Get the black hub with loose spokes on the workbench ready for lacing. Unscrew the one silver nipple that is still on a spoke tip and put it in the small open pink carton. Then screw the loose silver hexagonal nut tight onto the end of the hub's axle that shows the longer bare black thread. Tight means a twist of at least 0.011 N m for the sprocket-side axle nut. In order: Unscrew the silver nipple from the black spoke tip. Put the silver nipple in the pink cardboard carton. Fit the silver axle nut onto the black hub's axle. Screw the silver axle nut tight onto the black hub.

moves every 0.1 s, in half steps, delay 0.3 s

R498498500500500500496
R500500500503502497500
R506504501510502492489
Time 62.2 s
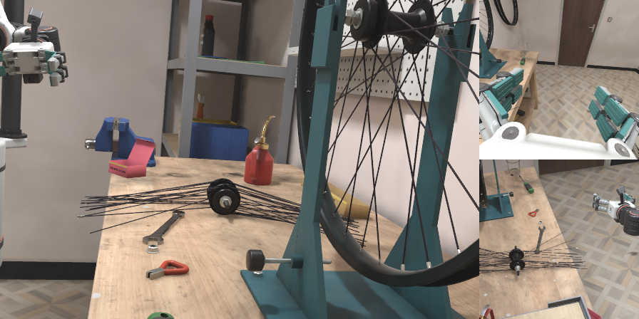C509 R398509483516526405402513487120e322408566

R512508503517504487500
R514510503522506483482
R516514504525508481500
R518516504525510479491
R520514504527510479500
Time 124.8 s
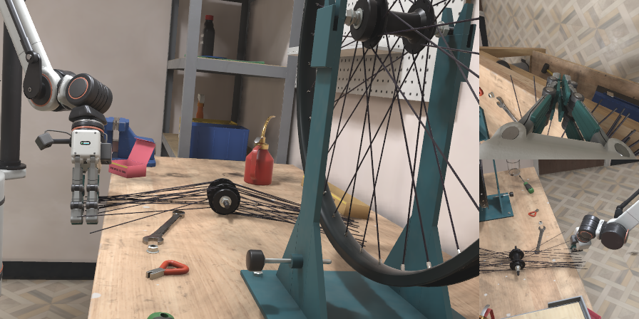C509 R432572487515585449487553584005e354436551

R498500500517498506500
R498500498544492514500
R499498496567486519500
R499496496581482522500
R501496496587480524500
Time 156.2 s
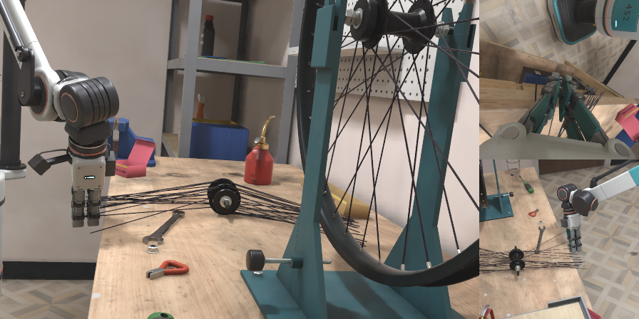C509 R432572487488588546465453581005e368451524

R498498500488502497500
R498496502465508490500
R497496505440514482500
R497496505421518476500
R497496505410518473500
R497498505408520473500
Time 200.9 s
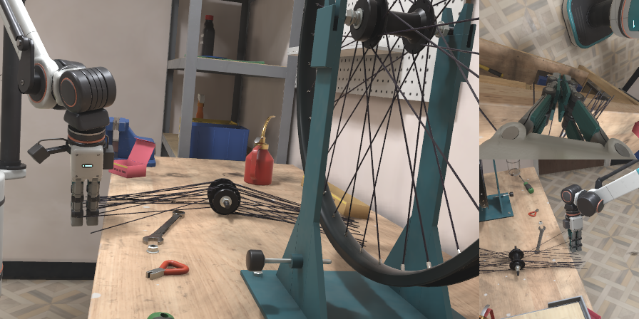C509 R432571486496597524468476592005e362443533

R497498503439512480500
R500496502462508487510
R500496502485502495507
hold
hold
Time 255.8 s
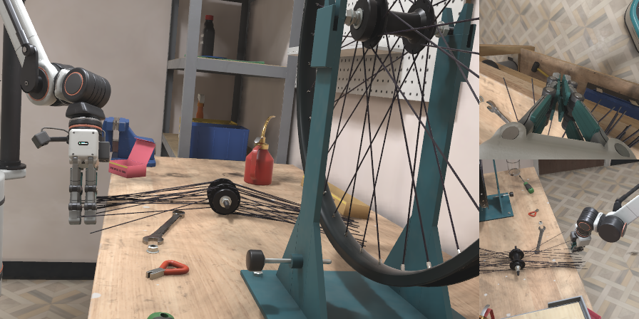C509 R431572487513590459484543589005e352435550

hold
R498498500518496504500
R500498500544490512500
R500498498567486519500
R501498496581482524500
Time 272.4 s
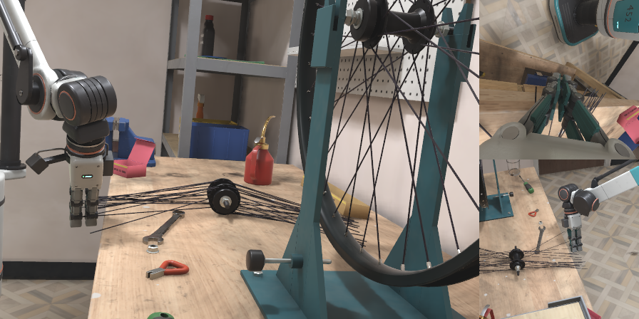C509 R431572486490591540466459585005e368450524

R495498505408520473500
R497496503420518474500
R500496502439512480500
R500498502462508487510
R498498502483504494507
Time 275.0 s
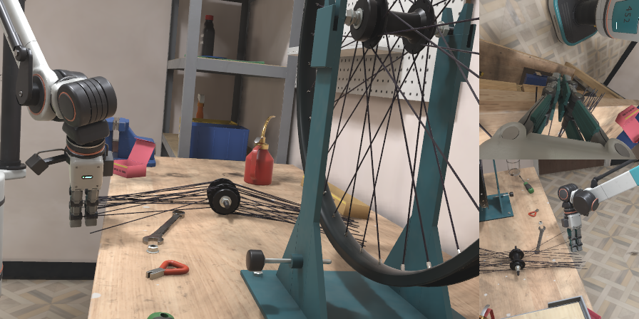C509 R431572486489590543465456583005e367449525

R495498505410520473500
R497498503418516473500
R499496504437512480500
R500496502462508487510
R500496500485504495507
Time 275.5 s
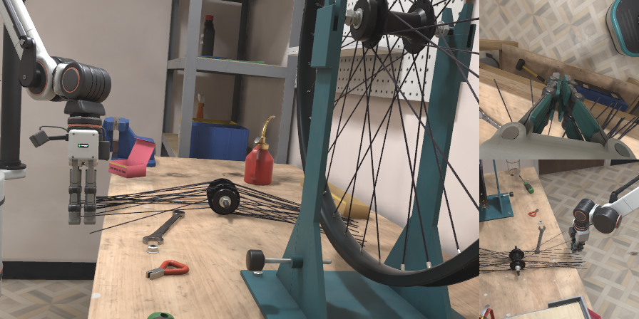C509 R431572487510596472479529593005e352436548

R496496499497500497500
hold
R498498500515496505500
R500498498542492514500
R498498498567486521500
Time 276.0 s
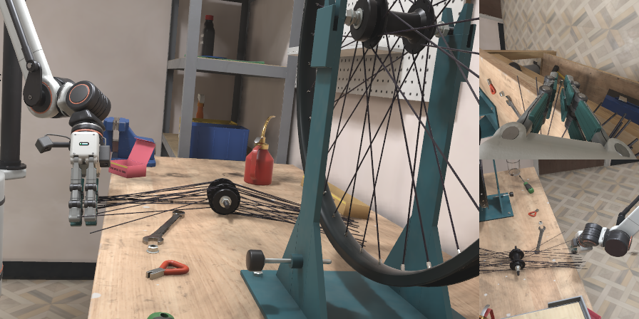C509 R431572487517580443489559580013e355436552

R499498496583482525500
R501496496589480524500
R501496496589480524500
R499496496577482522500
R498498498556486517500
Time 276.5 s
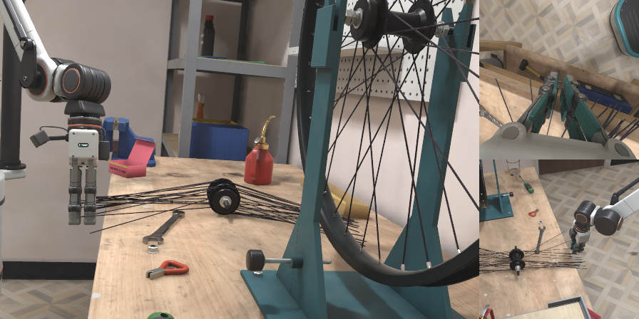C509 R431572487507599486475516596013e353437545

R498498502533492509487
R498498502513498505500
hold
R498498502500500500500
R500498502487502495500
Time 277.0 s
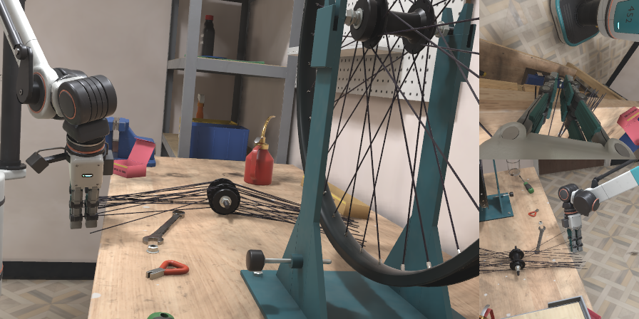C509 R431572486489590543465456583013e368450524

R498496502466508488500
R497496503440514482500
R497496505421518478500
R497496505412520474500
R497498503408520471500
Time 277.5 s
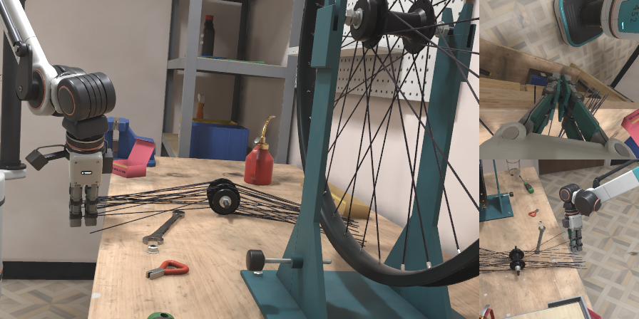C509 R431572486490592539465460585005e365446528

R497496503418516473500
R499496504439512480500
R500496502462508487510
R500498500483504494507
hold
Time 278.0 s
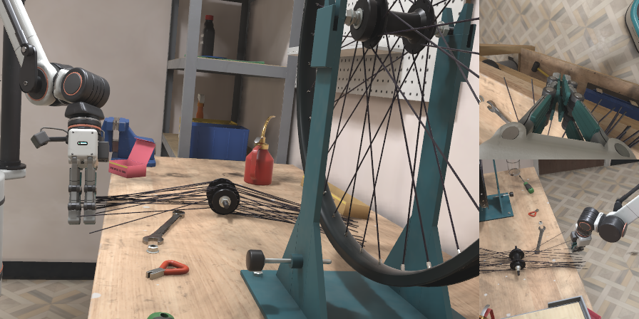C509 R431572487512593465481537591005e352435550

hold
R496496499517496506500
R498498500544490514500
R498498498567486519500
R501496496581482522500
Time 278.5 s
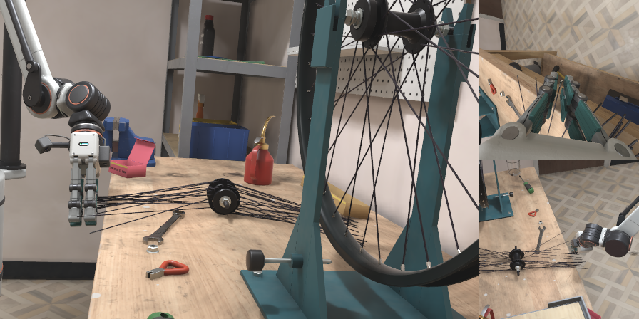C509 R431572487517580443490559580013e355436552

R501496496586480526500
R501498496588480526500
R501498496577482522500
R499496496556486515500
R496496501535492510500
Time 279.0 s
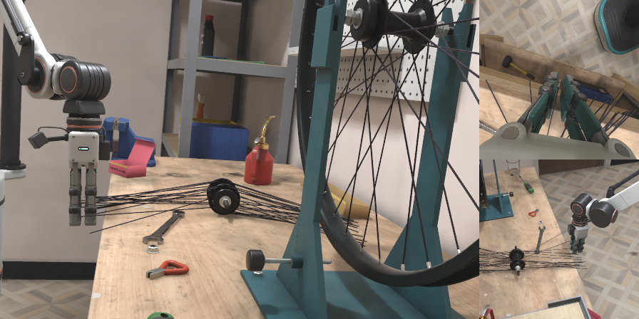C509 R431572487505600494473507596013e356439541

hold
hold
hold
hold
R500498500500500500487
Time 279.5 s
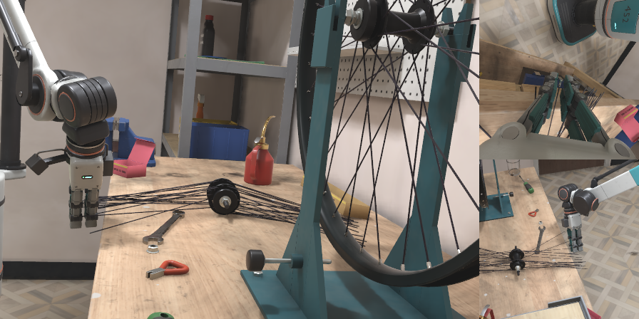C509 R431572486488588545465453581013e368450523

hold
R498498500
hold
R498498500488504497500
R498498502465508490500
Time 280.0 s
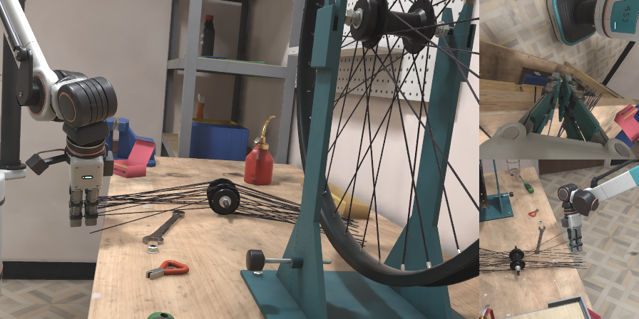C509 R431572486488588546465453581006e368451523

R497498503442514483500
R497498505423518477500
R497498505412520474500
R497498505408520473500
R499498504419516476500
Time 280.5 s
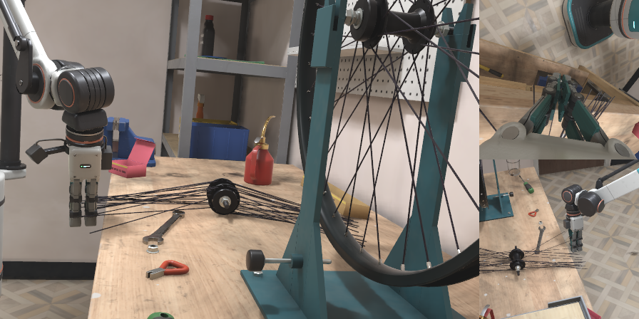C509 R431572486496597524468476592005e361443533

R499498504439512480500
R500498502462508487510
R498496502483502494507
R498496500
R496498499
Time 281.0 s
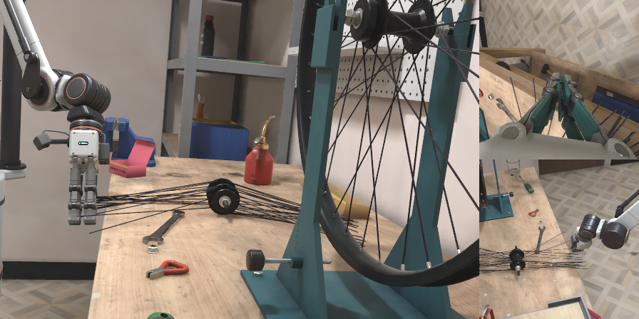C509 R431572487515585449487552584005e353436551

R496500499517498506500
R498500498544492514500
R499498496567486519500
R499496496581482522500
R501496496589480524500
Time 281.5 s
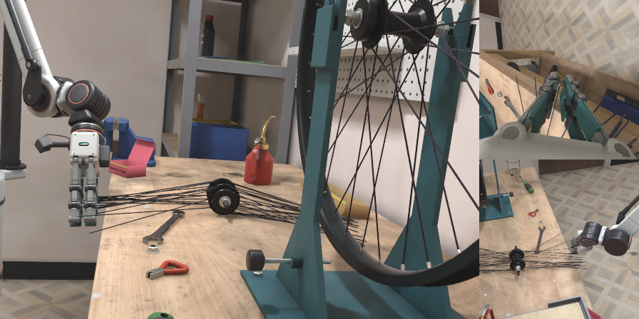C509 R431572487515584447488555583013e354436551

R501496496591480525500
R499496496577482522500
R498498498556486517500
R498498502533492509487
R498498502514496503500
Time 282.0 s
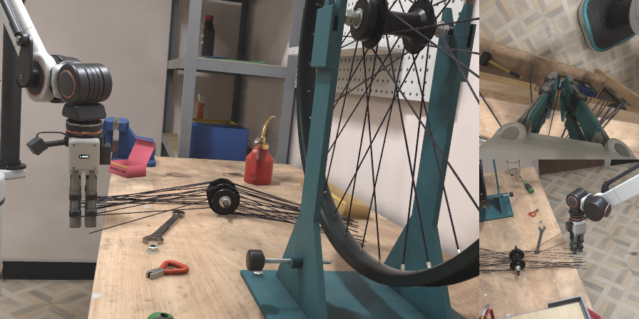C509 R431572486497598520469480593013e361442534

R498496502504500501500
hold
hold
hold
R498498500486502497500
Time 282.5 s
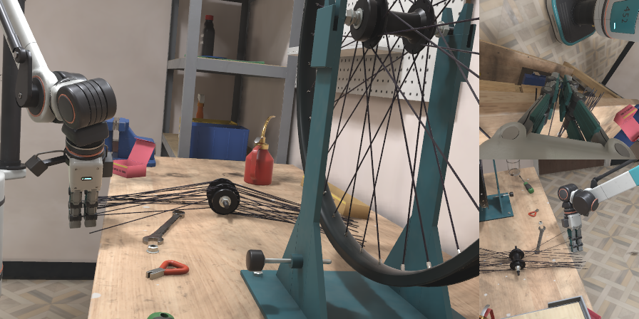C509 R431572486488588546465453581009e368451523

R498498502463508490500
R497496505440514482500
R496496507421518476500
R497498505412518474500
R497498505408520473500
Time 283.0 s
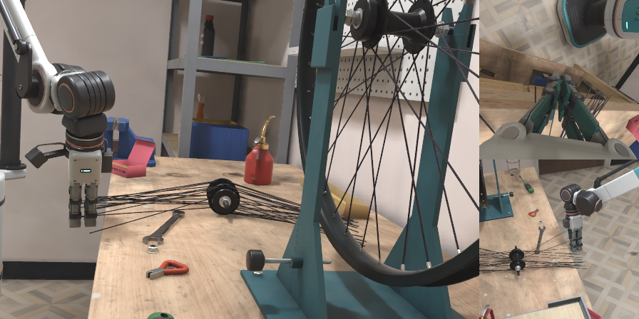C509 R431572486494595530467470589005e365447528

R497496503419518476500
R497496503439512480500
R500498500462506487510
R500498500483502494507
R498496502
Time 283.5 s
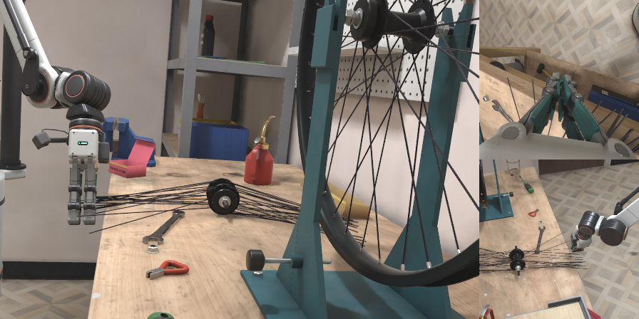C509 R431572487514588454485548587005e352435550

hold
R496498499517498506500
R498500498544492514500
R499498496567486519500
R499496496581482522500
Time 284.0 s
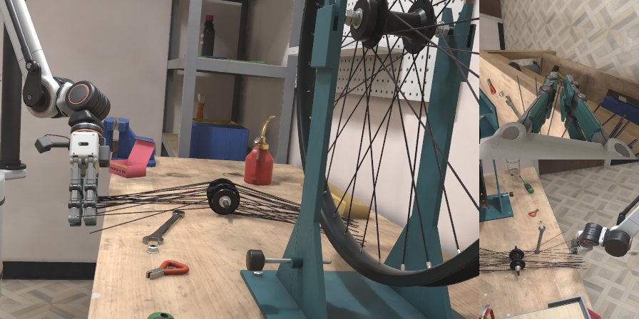C509 R431572487516582444489557581013e355436552

R501496496589480524500
R501498496589480524500
R499498496577482522500
R498496498556486515500
R498496500535492510487
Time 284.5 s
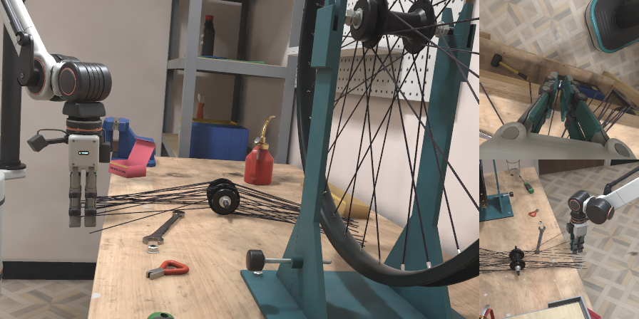C509 R431572487500599512470488595013e357439540

hold
hold
hold
hold
hold
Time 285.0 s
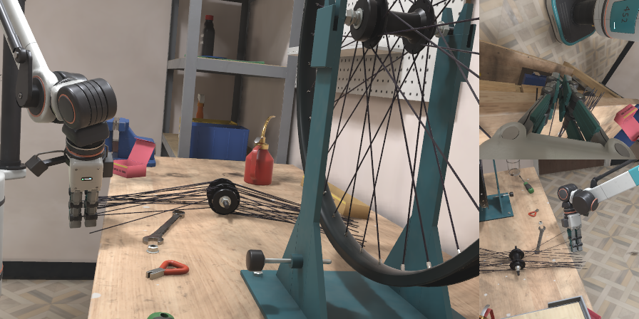C509 R431572486488588546465452581005e368451523

R498498502487502495500
R498496502465508490500
R497496505440514482500
R496496507421518476500
R497496505412520474500
